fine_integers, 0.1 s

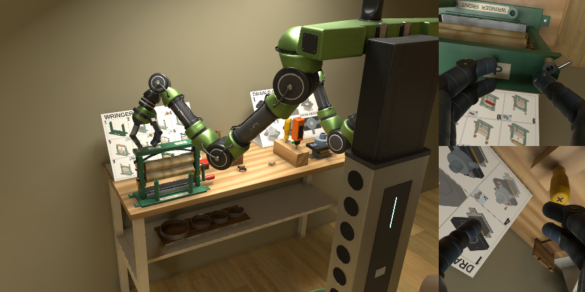R 605 -197 282, 37 2 -93, -74 61 -29, 60, tips 0 -39 145, 12 38 146, -12 38 147. L 494 581 238, 1 -4 -100, -2 100 -4, 36, tips 0 30 146, 12 -23 147, -12 -23 147. Base. Camera -867 989 840, 81 -43 -40, -46 -89 1
60503,-19692,28237,-12315,24957,-2182,6025,0,-3931,14501,1151,3792,14636,-1152,3816,14665,49409,58145,23780,-295,31298,-651,3567,0,2995,14635,1151,-2289,14657,-1151,-2274,14669,0,0,0

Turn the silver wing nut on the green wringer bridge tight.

60510,-19724,28218,-12316,24952,-2190,6070,0,-4017,14502,1152,3758,14633,-1152,3783,14662,47147,57985,23733,-359,31338,-731,2924,0,2295,14535,1151,-2328,14652,-1152,-2228,14662,15,-2,-10
